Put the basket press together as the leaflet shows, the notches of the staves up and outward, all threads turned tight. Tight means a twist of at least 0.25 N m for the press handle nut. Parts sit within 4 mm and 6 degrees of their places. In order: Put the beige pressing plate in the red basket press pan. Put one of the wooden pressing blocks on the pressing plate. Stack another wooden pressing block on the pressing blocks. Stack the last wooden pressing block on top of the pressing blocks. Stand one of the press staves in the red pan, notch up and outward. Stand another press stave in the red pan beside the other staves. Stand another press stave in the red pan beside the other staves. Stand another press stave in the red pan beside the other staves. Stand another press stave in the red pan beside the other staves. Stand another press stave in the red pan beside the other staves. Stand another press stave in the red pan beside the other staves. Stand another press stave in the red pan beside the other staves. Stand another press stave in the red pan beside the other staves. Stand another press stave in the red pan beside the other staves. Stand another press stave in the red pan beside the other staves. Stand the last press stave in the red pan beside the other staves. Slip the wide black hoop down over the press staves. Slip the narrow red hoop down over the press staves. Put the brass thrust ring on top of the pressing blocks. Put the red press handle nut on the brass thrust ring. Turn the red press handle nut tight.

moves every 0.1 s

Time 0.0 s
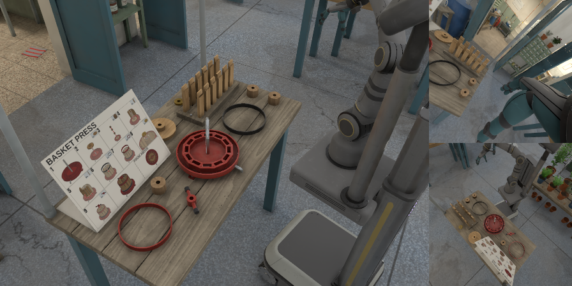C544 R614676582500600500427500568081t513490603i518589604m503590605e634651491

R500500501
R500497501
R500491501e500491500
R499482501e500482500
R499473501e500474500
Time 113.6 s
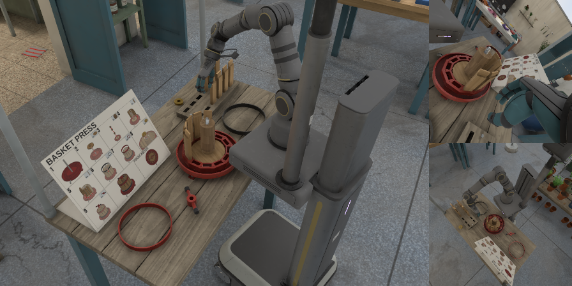C544 R497724557501600500432500427028t512519604i517560605m504560605e552637525

R496504571501552501500
R496504571501553500500
R496504572501553500500
R497504572500553500500
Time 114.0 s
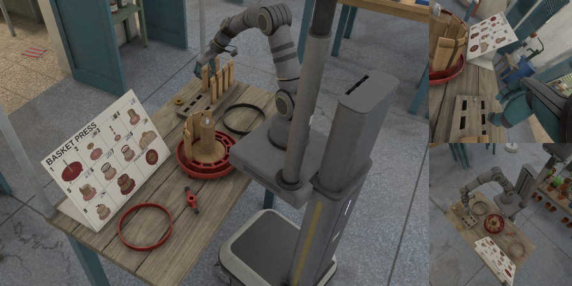C544 R496726579500600500403500476028t512519604i517560605m504560605e551640529

R497504571500553500500
R496505571501552500500
R496512563501547500500t500502500i500499500m500499500
R496525549502537500500t501504500i500498500m500498500
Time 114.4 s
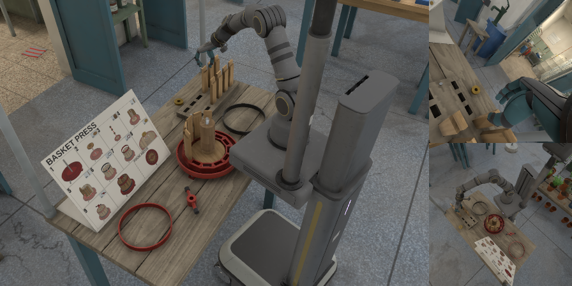C544 R494727601500600499405501531028t512519604i517559605m504559605e547644533

R498540532501524500500t500501500i501500500m500499500
R498550517501513500500i501500500
R499552507
R499545502e496520517
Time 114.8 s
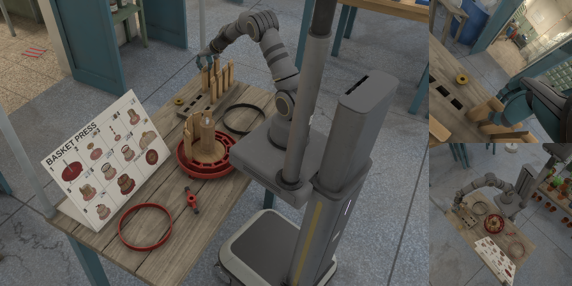C544 R494741610500600499414501551026t513520604i518559605m504558605e544651539

R500533500e498514512
Re499508506
hold
hold
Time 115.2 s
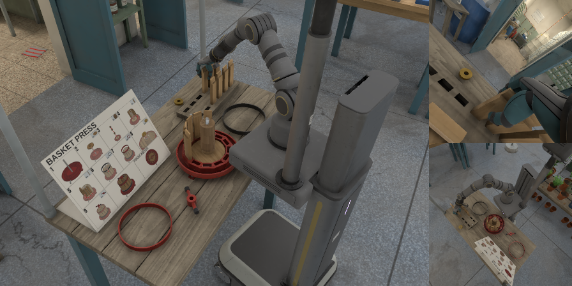C544 R494749610500600500414500551026t513520604i518559605m504558605e543655542

hold
hold
R500500500t500504500i499496500m500495500
hold
Ri500496500m500495500
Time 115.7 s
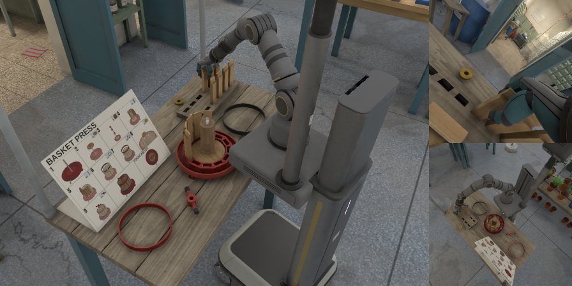C544 R494749610500600500414500551019t513523604i517556605m504554605e543655542

Rt500503500i500496500m500495500
Rt500503500i500496500m500495500
Ri500496500m500495499
Rt500503500i500496500m500494499
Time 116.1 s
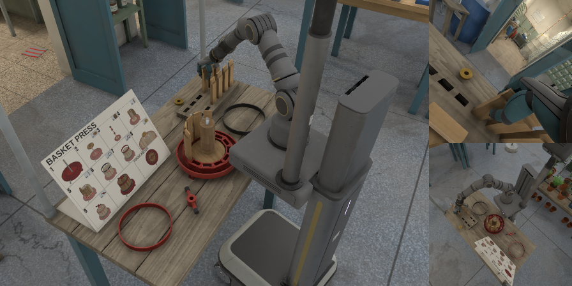C544 R494749610500600500414500551012t513526604i518551605m504549605e543655542

Rt500499500i500496500m500499500
Ri500495500
Ri500495500
Rt500504499i500499499m500498499
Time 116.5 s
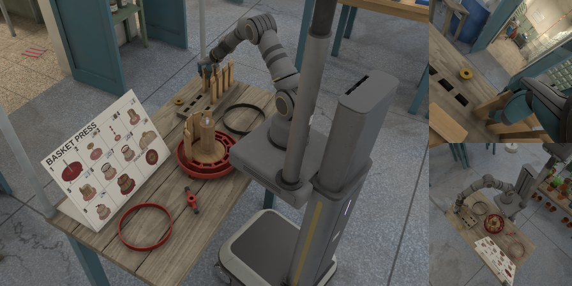C544 R494749610500600500414500551012t513524604i518547606m504548605e543655542

Rt500506499
R500492500t501507499i500500499
R500478500t501505499
R500459500t500504499i500497499
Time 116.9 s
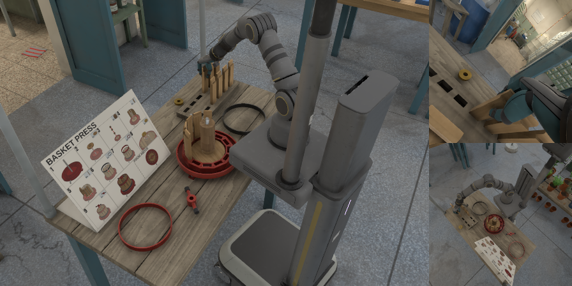C544 R494746610500600500414500551010t513526604i518549605m504548605e543654541

R500443500m500498499
R501431499500499500500
R503427496500497500500
R507428489501493501500
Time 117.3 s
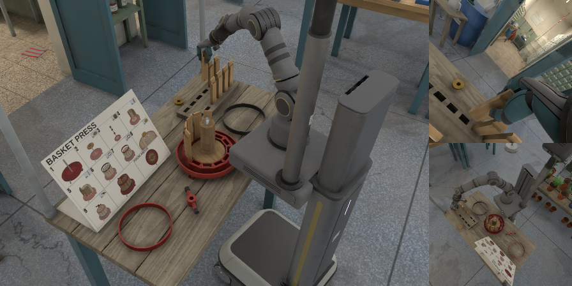C544 R494725609500600500413500550010t513526604i518549605m504548605e545646534

R513433478501487501500
R521443465502479502500
R528457454502472503500
R533473444503466504500
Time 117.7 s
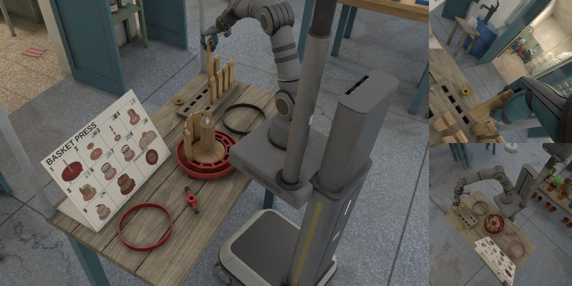C544 R500708598497600503405497530010t513526604i518549605m504548605e553637525

R535486438503462505500
R533495434502459506500
R529499432501458506500
R523500430501458506500
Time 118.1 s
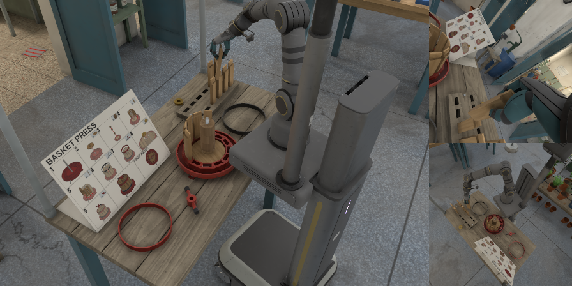C544 R511705578490599503401491487010t513526604i518549605m504548605e562631515

R518500428500458506500
R512501427499458506500
R505501426498458506500
R500504428498460506500
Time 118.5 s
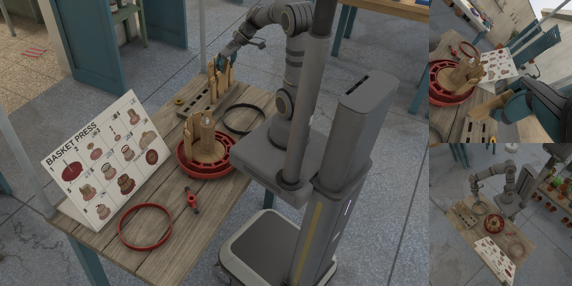C544 R514705557484599498415486450010t513526604i518548605m504548605e566629508

R497509431498462505500
R497517439497466504500
R497527448497471504500
R498536462497478503500
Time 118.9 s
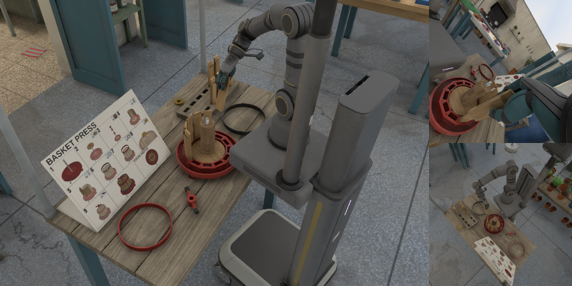C544 R513711535481598489443480420010t513526604i518548605m504548605e566629505

R498543476498486502500
R499545488
R499547495500497500500
R500545498
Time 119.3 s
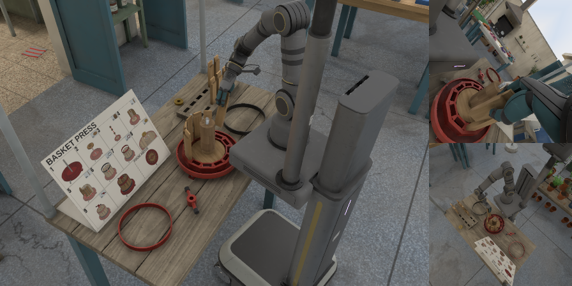C544 R513725530481597486451478415010t513526604i518548605m504548605e561630512

R500542500
R500532501e484510519
R500519501
hold
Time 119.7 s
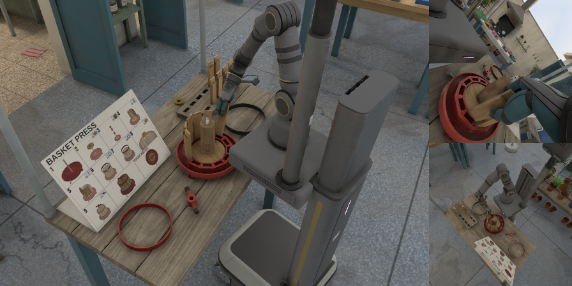C544 R513735530481597486452478415010t513526604i518548605m504548605e556634519

R501502500
hold
hold
R498503500502499500500
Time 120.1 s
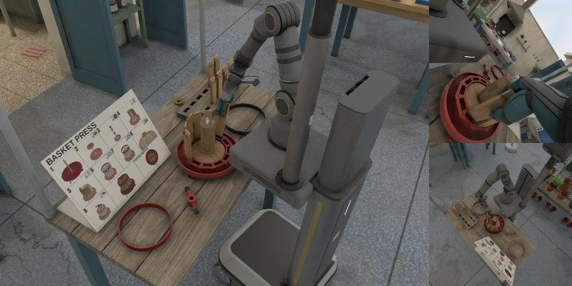C544 R513736530481597486452479415010t513526604i518548605m504548605e555634519

R497506499503497500500
R498507499
R500506501
R503503502
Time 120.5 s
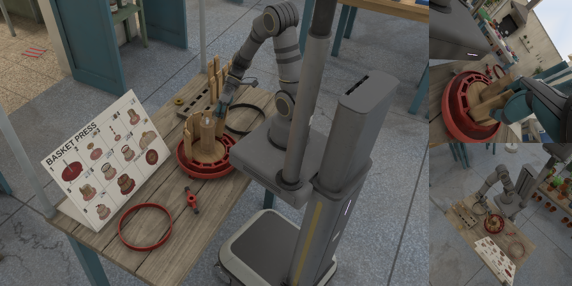C544 R513738530482598488454481413010t513526604i518548605m504548605e554634519

R504502502
R504502502
R503503501501500500500
R498504498504500496500
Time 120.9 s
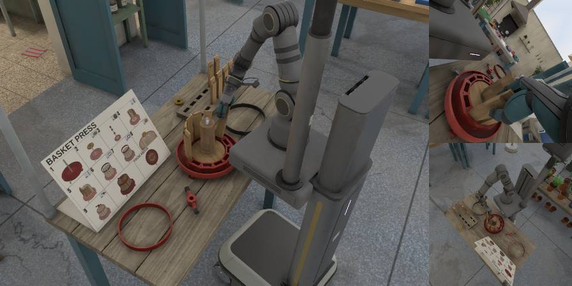C544 R514739530482598489454481413010t513526604i518548605m504548605e554635520

R492505494507501492500
R486506490509501488500
R484507489510501487500
R487508491508500489500
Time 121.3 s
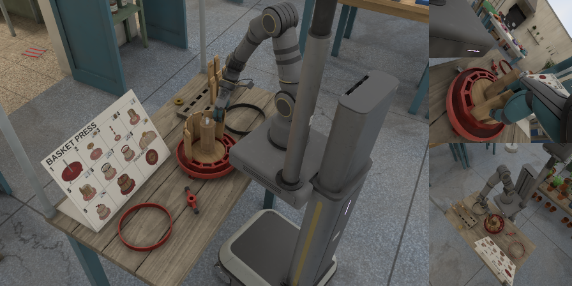C544 R510741528494600498452495413010t513526604i518548605m504548605e553634517

R491509494506500492500
R496508498
R498506499
hold
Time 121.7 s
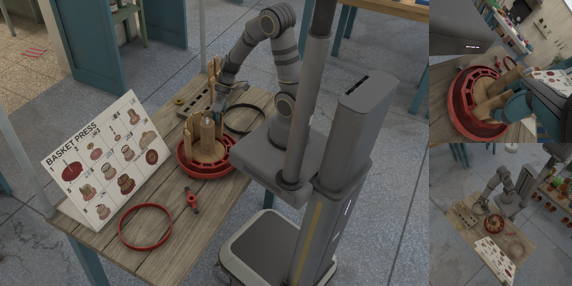C544 R509743527499600502452501412010t513526604i518548605m504548605e551634516

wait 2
Rt500503500i500499500
Rt500501500m500499500
Rt500499500i500501500m500501500
Rt500499500i500501500m500502500
Rt500498500i500502500m500502500
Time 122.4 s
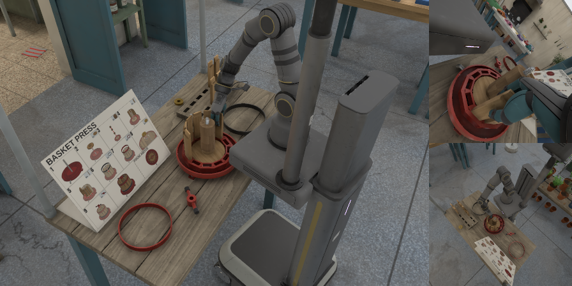C544 R509743526499600502452501412013t513524605i518550605m504549605e551634516

Rt500497500i500503500m500503500
Rt500494500i500507500m500507500
Rt500496500i500507500m500508500
Rt500498500i500506500
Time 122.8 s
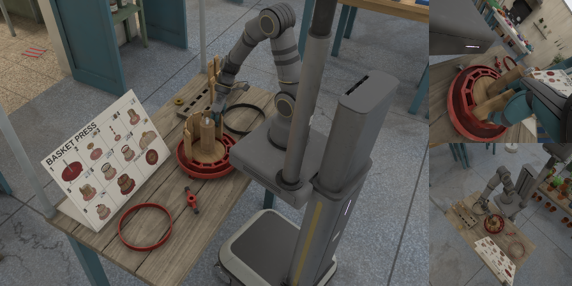C544 R509744526499600502452501412024t512520605i518556605m504557605e551634516

hold
R500498501i500502500m500502500
R501488501i500502500
R500476501
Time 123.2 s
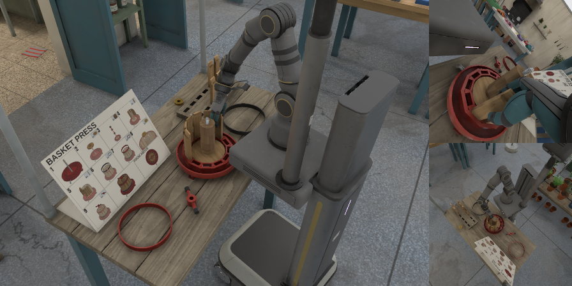C544 R509742527499600502452501412027t512519605i518559605m504559605e552634516

R500460501499500499500
R500450500
R500451501498500499500
R501460500
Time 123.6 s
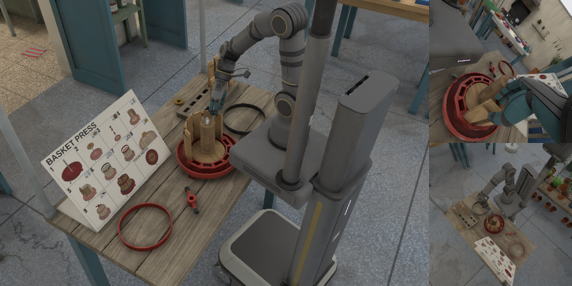C544 R509728527500600501452501413028t512519605i518560605m504559605e559630508

R500475501
R500487501
hold
hold
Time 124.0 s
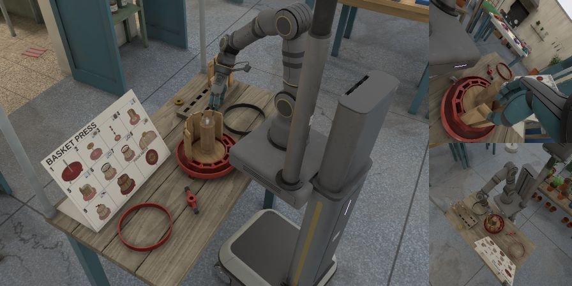C544 R509723527500600500452500413028t512519605i518560605m504559605e561629505

hold
B499500500
B492498500
B478496500
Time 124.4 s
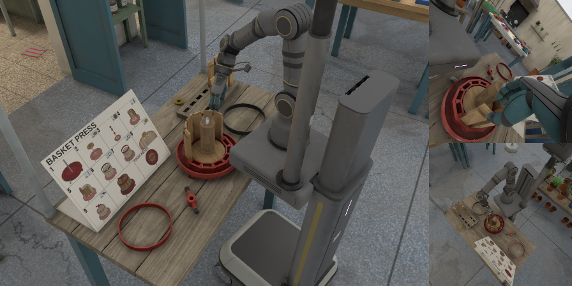C544 R510723526500600500452500413028t512519605i518560605m504559605e562629505

B461492501
B448490501
B441488501
B441488501
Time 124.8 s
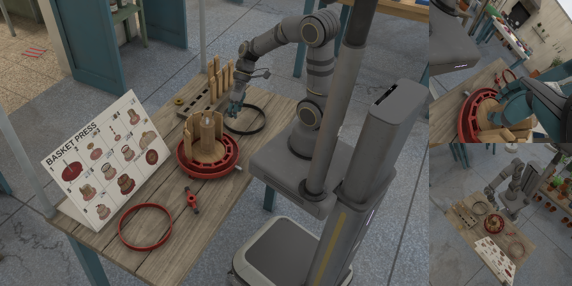C544 R528723514500600500452500412028t512519605i518560605m504559605e578629495

B446489501
B456492501
B471495500
B487497500
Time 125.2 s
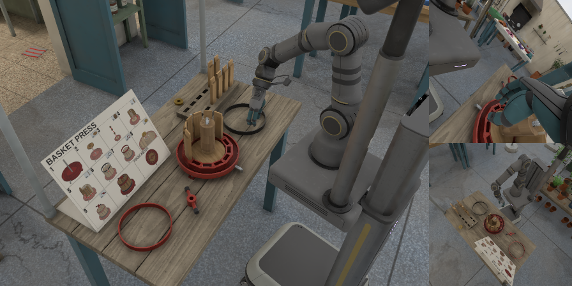C544 R542723505500600500452500412028t512519605i518560605m504559605e593629485

hold
hold
hold
hold
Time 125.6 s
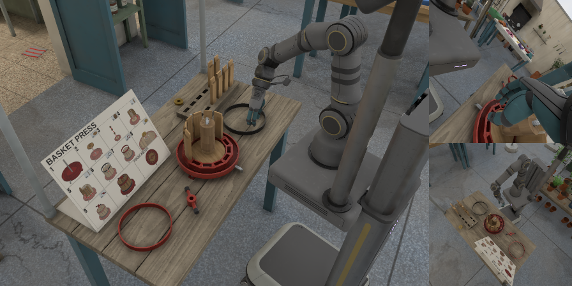C544 R541723506500600500452500412028t512519605i518560605m504559605e594629485

hold
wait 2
R500505501e500505500
R500513501e500513500
R500523501e499522501
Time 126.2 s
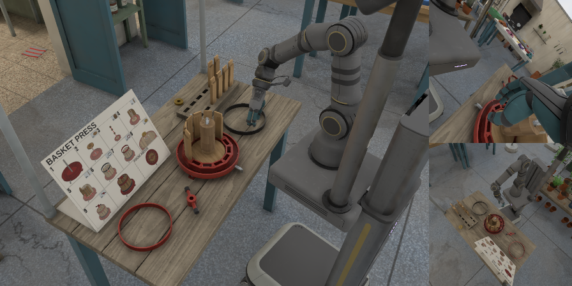C544 R541724506500600500452500412028t512519605i518560605m504559605e594630485

R500531500e498527502
R500533500e498529502
R500532500e498529502
R500529501e499528501
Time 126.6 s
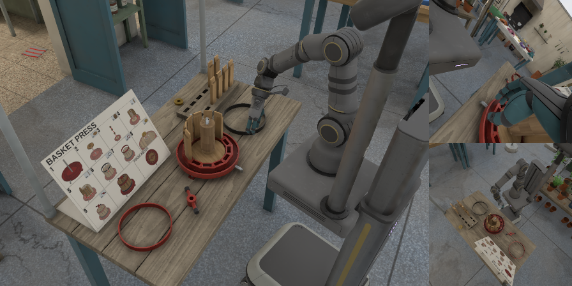C544 R541734506500600500452500412028t512519605i518560605m504559605e593639486

R500527501e500527500
R500526501e500527500
R500523501e502527498
R500516501e504523496
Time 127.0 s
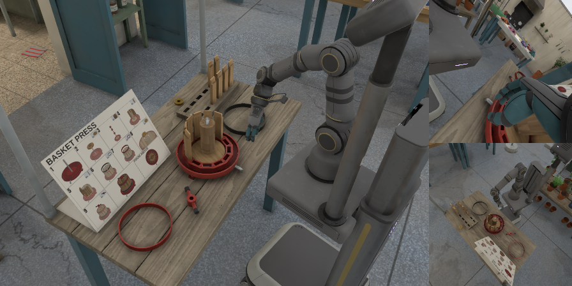C544 R541743506500600500452500412028t512519605i518560605m504559605e593648486

hold
hold
hold
hold
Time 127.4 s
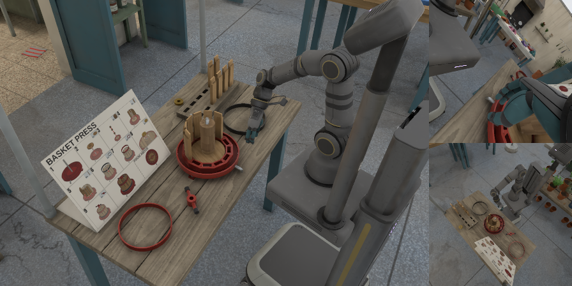C544 R541745506500600500452500412028t512519605i518560605m504559605e594652485

R495498512500507500500
R489495526500514500500
R481492543500523500500
R476490555500530500500
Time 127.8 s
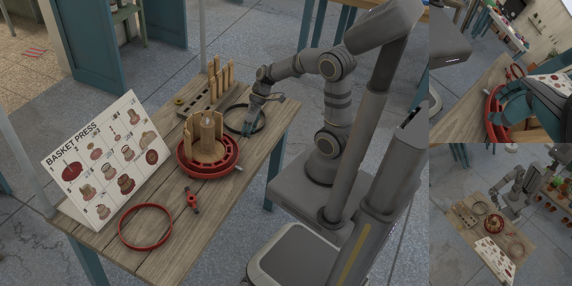C544 R538743514500600500439500421028t512519605i518560605m504559605e593652487

R473488562500534500500
R471487565500536500500
R471487566500536500500
R470487566500536500500
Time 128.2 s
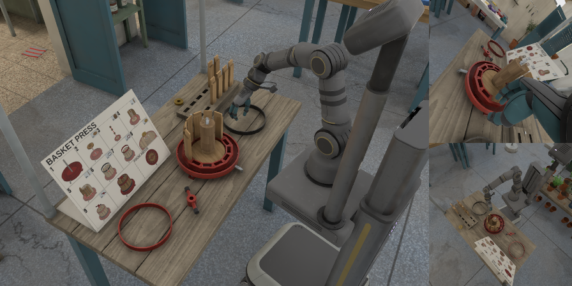C544 R529739534501600500414500449028t512519605i518560605m504559605e589654493

R471487566500536500500
R471487566501537501500
R471486565501537501500
R471486565501537501500
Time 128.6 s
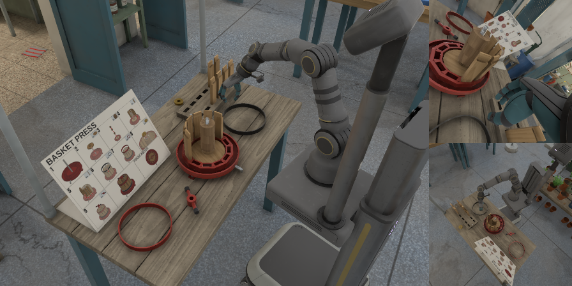C544 R519735555501600499401500487028t512519605i518560605m504559605e584658500

R470486565501536500500
R470487566501536500500
R470487566501537500500
R471489563501536501500i500499500
